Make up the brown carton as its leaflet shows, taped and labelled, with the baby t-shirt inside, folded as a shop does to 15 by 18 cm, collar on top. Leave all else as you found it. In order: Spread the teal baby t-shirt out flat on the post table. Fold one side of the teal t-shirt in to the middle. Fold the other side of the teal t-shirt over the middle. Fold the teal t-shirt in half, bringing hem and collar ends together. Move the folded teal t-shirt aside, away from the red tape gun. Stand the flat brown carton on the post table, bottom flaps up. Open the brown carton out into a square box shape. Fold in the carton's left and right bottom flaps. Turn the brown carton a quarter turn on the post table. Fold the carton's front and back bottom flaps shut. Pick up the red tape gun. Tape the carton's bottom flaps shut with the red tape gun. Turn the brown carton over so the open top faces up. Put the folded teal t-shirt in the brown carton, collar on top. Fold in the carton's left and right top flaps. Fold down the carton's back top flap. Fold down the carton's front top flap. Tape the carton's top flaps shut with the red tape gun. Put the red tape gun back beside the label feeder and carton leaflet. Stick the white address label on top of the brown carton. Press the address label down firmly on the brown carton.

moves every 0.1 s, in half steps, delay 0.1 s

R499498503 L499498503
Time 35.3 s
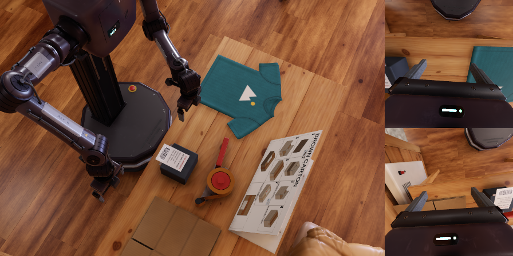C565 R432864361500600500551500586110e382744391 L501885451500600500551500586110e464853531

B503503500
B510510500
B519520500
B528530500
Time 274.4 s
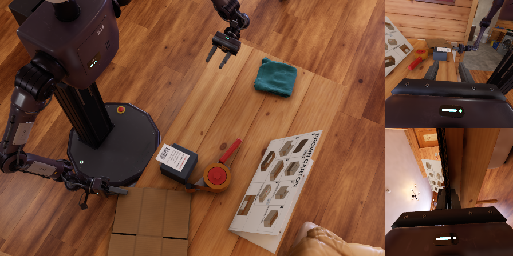C565 R441905366598500480500600500010e348834377 L525854486451515414413500550049e493788568

R498500501500500500496
hold
hold
hold
hold
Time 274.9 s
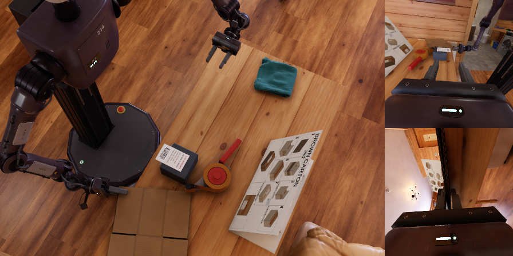C565 R441905366598500480500600500008e348834378 L525854486451515414413500550049e493788568

R497500499500500500497
hold
hold
hold
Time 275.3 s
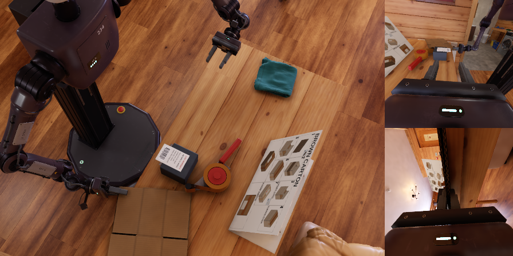C565 R441905366598500480500600500007e348834378 L525854486451515414413500550049e493788568

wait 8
R498500501
R499500503500502500500
R499500504502504499500
R500500506503506501500
R501502508501506502500
R501502510500508500500
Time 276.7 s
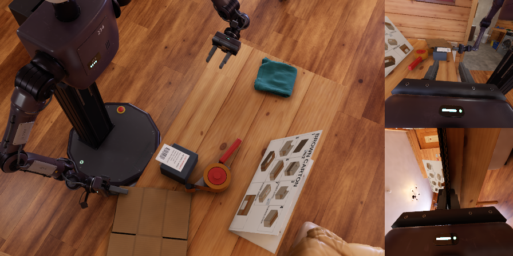C565 R441905367597500477500600500007e348835379 L525854486451515414413500550049e493788568

R502500512502508499500
R501500515503510501500
R501500516503510501500
R503500514502510499500
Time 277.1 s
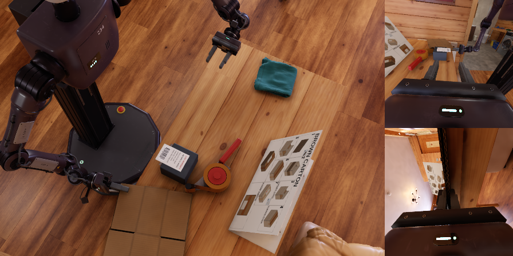C565 R442905370595500470500600500007e348837381 L525854486451515414413500550049e493788568

R503500516502512499500
R503500516503512501500
R503500516503512501500e494512525
R501500516502512499500e492514530
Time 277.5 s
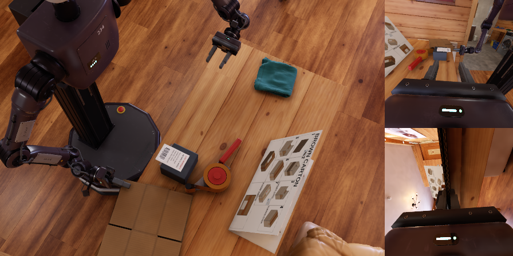C565 R443905373593500462500600500007e348839386 L525854486451515414413500550049e493788568

R502500518502512499500e493514530
R503500516503512501500e497512529
R503500516502512499500e498512530
R501500515502510499500e498512530
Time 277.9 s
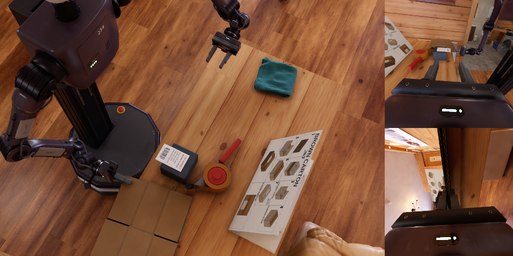C565 R444905377589500454500600500007e347843393 L525854486451515414413500550049e493788568

R501500515502510499500e497510529
R500500513502510499500e500510530
R502500512502508499500e499508528
R501500510502508499500e500506525
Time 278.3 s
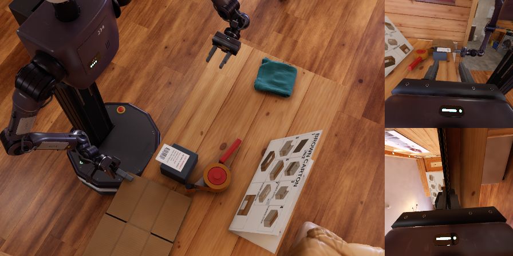C565 R445905380585500447500600500007e347845399 L525854486451515414413500550049e493788568

R501500508502506499500e500506519
R500500506502506499500
R499500504
R497500503
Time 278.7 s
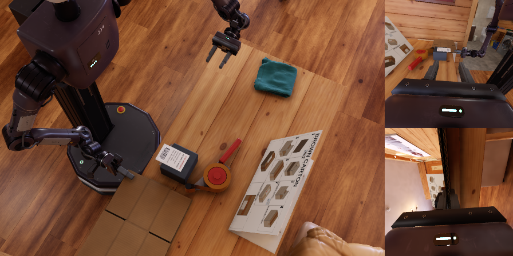C565 R446905382583500444500600500007e347846403 L525854486451515414413500550049e493788568

R496500501502502499500
hold
hold
hold
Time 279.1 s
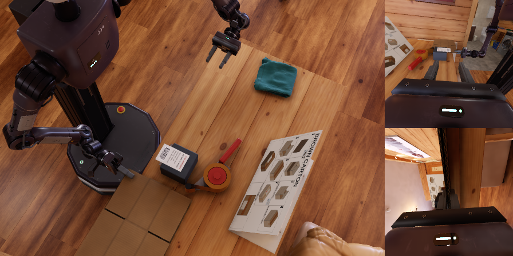C565 R446905382582500443500600500007e347846403 L525854486451515414413500550049e493788568

hold
hold
hold
R497500497
hold
hold
hold
R497500499502500499508
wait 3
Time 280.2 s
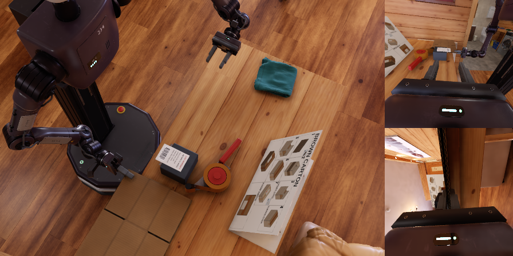C565 R445905382583500443500600500011e347846403 L525854486451515414413500550049e493788568

R498500501
hold
R498500501500500500509
hold
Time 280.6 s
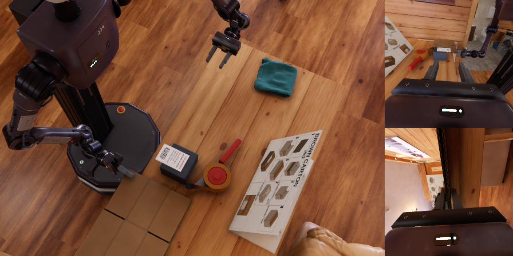C565 R445905382582500443500600500022e347846403 L525854486451515414413500550049e493788568

hold
hold
R497498499500500500510
hold
R497500499
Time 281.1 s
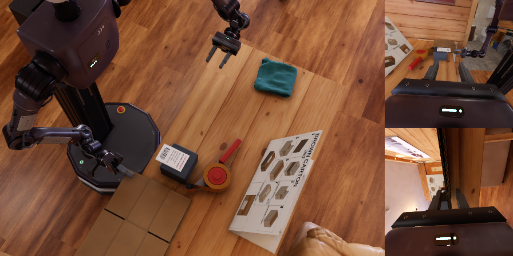C565 R445905382582500443500600500034e347846403 L525854486451515414413500550049e493788568

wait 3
R496498495
R492498488500496500500
R486500479500494500500
R483500470500492500500
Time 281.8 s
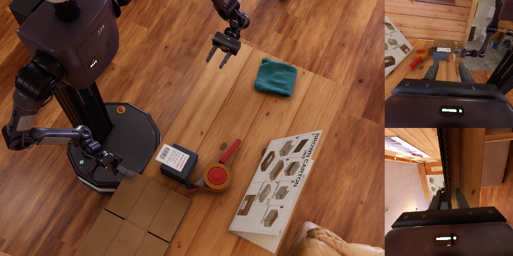C565 R445905380583500445500600500034e346845401 L526854486451515414413500550049e493788568

R481498462500490500500
R477498459500488500500
R476498455500488500500
R475498454500490500500
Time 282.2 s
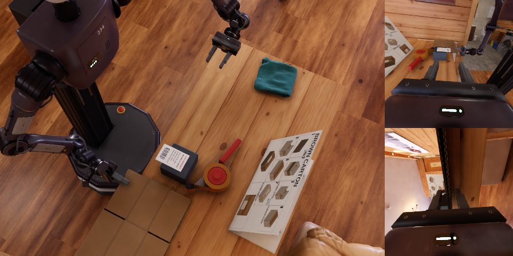C565 R441904373587500451500600500034e343841395 L525854486451515414413500550049e493788568

R476498455500492500500
R479498457
R479500459
R479500457
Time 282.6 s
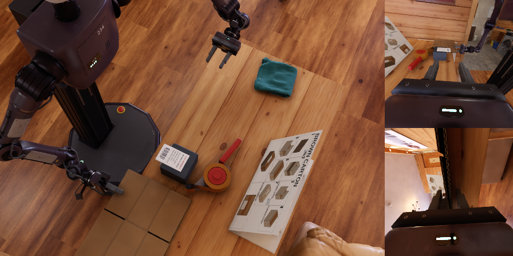C565 R436904362590500456500600500034e341837388 L525854486451515414413500550049e493788568

R480498454
R480498450
R480500450
R480500450500500500497
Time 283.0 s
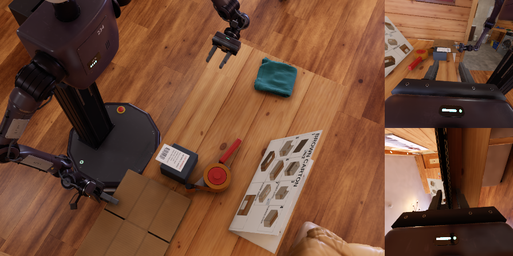C565 R432904352590500456500600500034e341835386 L525854486451515414413500550049e493788568

R481498452
R482498455
R484498461
R487498469
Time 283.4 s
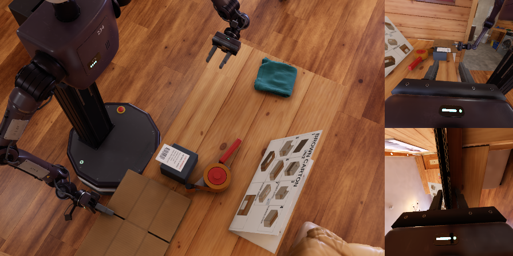C565 R428904342590500456500600500031e341834384 L525854486451515414413500550049e493788568

R490500478
R493500486
R495500493
hold
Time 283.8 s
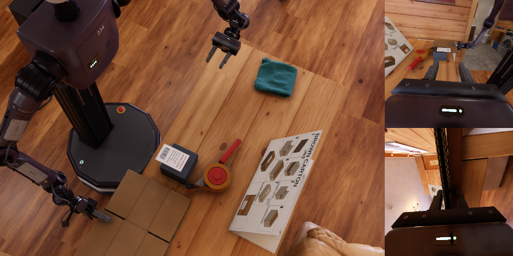C565 R427904337590500456500600500031e342834383 L525854486451515414413500550049e493788568

hold
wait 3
R499498503
hold
hold
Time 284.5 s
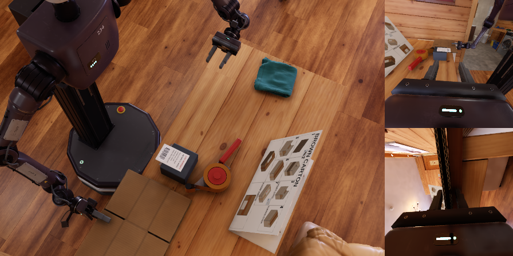C565 R427904337590500456500600500031e341834383 L525854486451515414413500550049e493788568

hold
R497500499500500500495
hold
hold
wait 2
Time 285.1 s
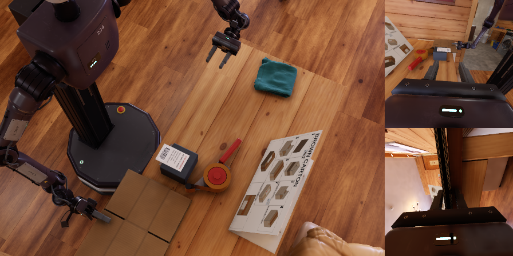C565 R427904337590501456499600500026e341834383 L525854486451515414413500550049e493788568

hold
R500500500499500498495
hold
R498498501500500500497
hold
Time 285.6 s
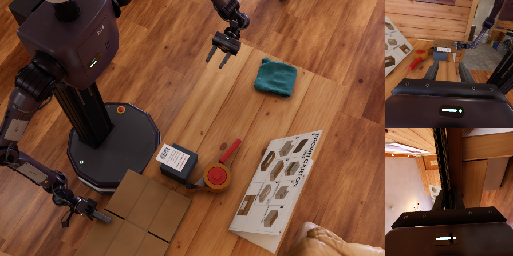C565 R427904337590500456500600500018e342834384 L525854486451515414413500550049e493788568

R499500503500500500495
hold
R498500501500500500497
hold
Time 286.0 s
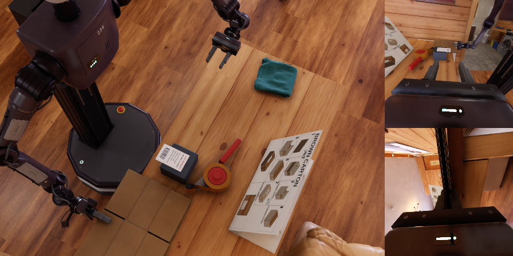C565 R427904337590500456500600500014e342834384 L525854486451515414413500550049e493788568

hold
R498502501502498499497
hold
R498502501501500502500
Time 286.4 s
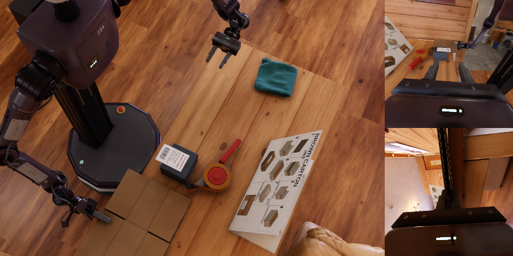C565 R427904337590499456501600500010e342834384 L525854486451515414413500550049e493788568

hold
R498502501500500500497
hold
hold
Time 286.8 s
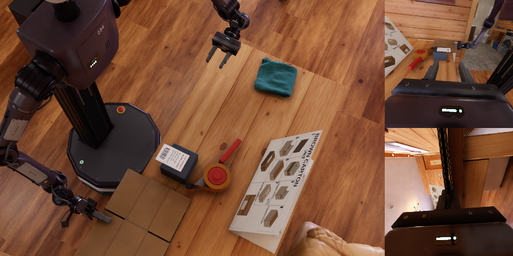C565 R427904337590499456500600499010e342834384 L525854486451515414413500550049e493788568

hold
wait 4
R498498501503500501500
R498494501503500503500
R499484498502500506500e493472473
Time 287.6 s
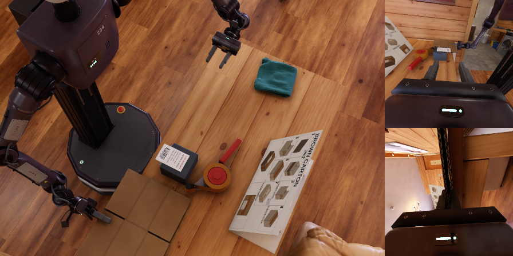C565 R427903337590501456500600501010e341832383 L525854486451515414413500550049e493788568

R499476498503500508500
R499468498505500507500
R500464500505500509500
R499460498503498509500
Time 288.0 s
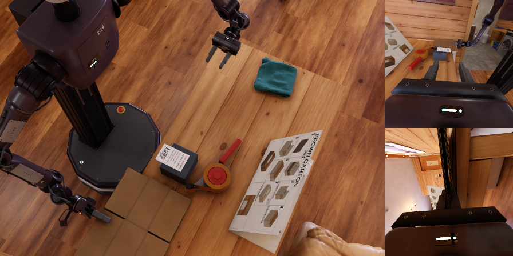C565 R427899337589507456494600503010e338825377 L525854485451515414413500550049e493788568

R500458500503498509500
R500458500506500511500
R500458500506500511500
R500462500506500511500
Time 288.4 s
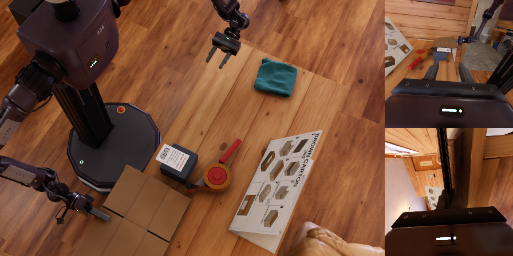C565 R427890337588518456484598508010e336807365 L525854485451515414413500550049e493788568

R500464500506498511500
R500466500505498509500
R502466499505500509500
R504464499506500513500
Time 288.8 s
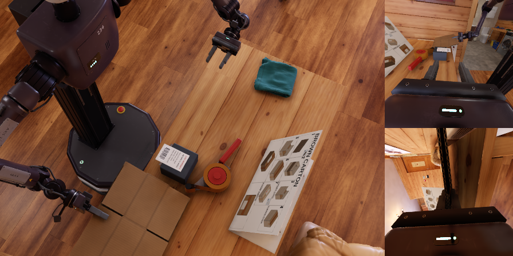C565 R427883337586528458475596513010e341793358 L525854485451515414413500550049e493788568

R504464499505500515500
R502464499505500515500
R502466499507500514500
R501466497506498513500
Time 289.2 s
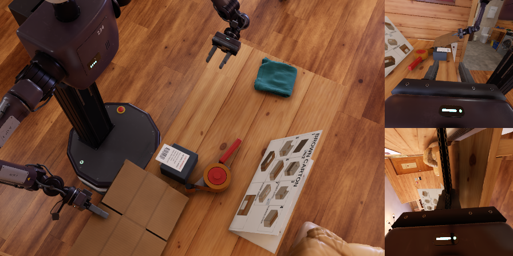C565 R428875336582541459464591518010e352775351 L525854485451515414413500550049e493788568

R501468497506498511500
R502472499506500511500
R504476499505500509500
R500482500503500508500
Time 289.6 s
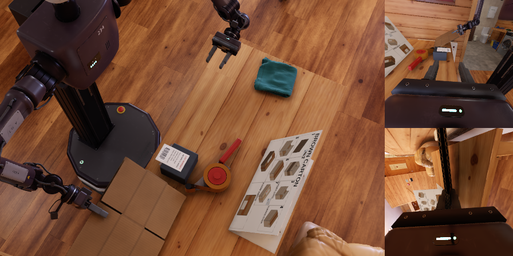C565 R429869335578550462455586522010e362761350 L525854485451515414413500550049e493788568

R500488500
R498494501500500500500
hold
R498498501
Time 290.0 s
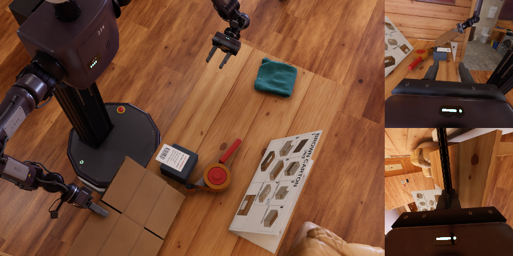C565 R429867335576553463452585523010e364757350 L525854485451515414413500550049e493788568

hold
hold
L498496501
Re497502499 L498490501e503494497
R498500501e492502496 L498484501e503488497
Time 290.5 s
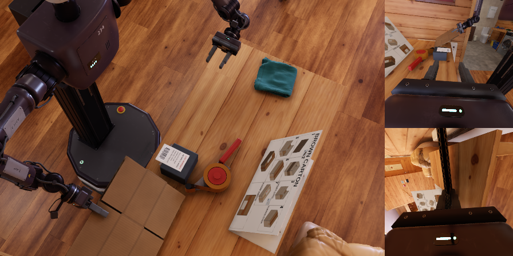C565 R429867335576553463452585523010e364758350 L525853485451515414413500550049e493787568

Re485504495 L496478501e501482497
Re480504496 L496474501e500478500
Re476506498 L496470501e501474497
Re476506498 L499468503e501472497
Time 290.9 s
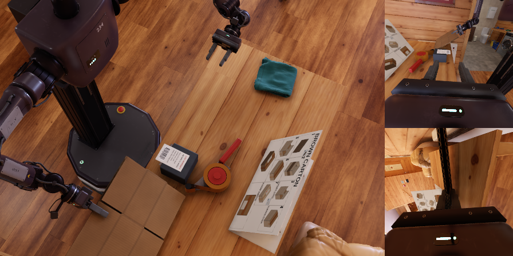C565 R429867335576553463452585523010e361758350 L525848485451515414413500550049e493782569

Re472506499 L499462503e501468497
Re471508502 L499460503e500466500
Re470508504 L498458501e500464500
Re467508507 L496458501e500462500
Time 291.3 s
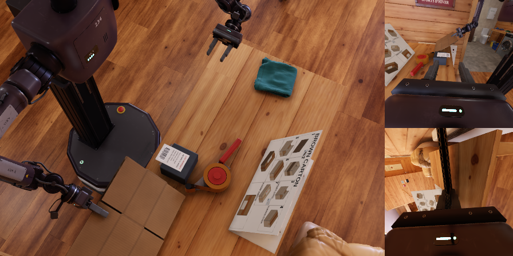C565 R429867335576553463452585523010e355760350 L526840486451515414413500550049e492774569

Re462510511 L496460501e501464497
Re463510515 L498462501e503466497
Re467510516 L498464501e503468497
Re470510517 L498466501e501470497
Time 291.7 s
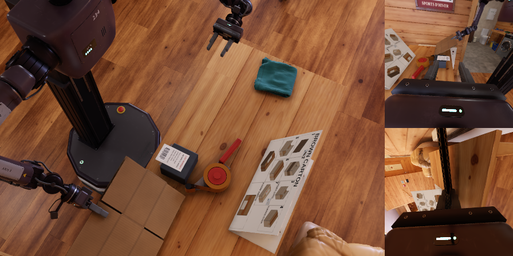C565 R429867335576553463452585523010e348762353 L525831485451515414413500550049e492766569

Re471510519 L496468501e501470497
Re471510521 L496466501e503468497
Re474510522 L498466501e503468497
R496498501e476508523 L499468503e503470497
